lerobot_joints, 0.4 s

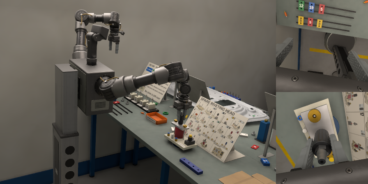R joints 121 37 -130 99 -67 21 -122, 542 -339 171, 0 0 -100, 100 -1 0, 32. L joints -7 147 25 102 -84 57 122, 389 419 462, 0 0 -100, 0 -100 0, 110. Torso joints 747. Base. Camera -649 -1840 961, 47 82 -32, 88 -47 7
{"right_j1.pos": 120.7, "right_j2.pos": 37.1, "right_j3.pos": -129.6, "right_j4.pos": 98.7, "right_j5.pos": -66.9, "right_j6.pos": 20.7, "right_j7.pos": -122.2, "right_grip.pos": 29, "left_j1.pos": -7.2, "left_j2.pos": 146.9, "left_j3.pos": 24.7, "left_j4.pos": 101.8, "left_j5.pos": -83.7, "left_j6.pos": 56.8, "left_j7.pos": 122.5, "left_grip.pos": 100, "t1.pos": 747.0, "forward.pos": 0.0, "left.pos": 0.0, "turn_left.pos": 0.0}

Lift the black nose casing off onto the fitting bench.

{"right_j1.pos": 121.1, "right_j2.pos": 36.9, "right_j3.pos": -130.5, "right_j4.pos": 98.9, "right_j5.pos": -66.0, "right_j6.pos": 20.9, "right_j7.pos": -158.5, "right_grip.pos": 23, "left_j1.pos": -7.2, "left_j2.pos": 146.7, "left_j3.pos": 24.8, "left_j4.pos": 102.0, "left_j5.pos": -83.5, "left_j6.pos": 56.6, "left_j7.pos": 122.7, "left_grip.pos": 100, "t1.pos": 748.0, "forward.pos": -0.1, "left.pos": 0.0, "turn_left.pos": 0.0}
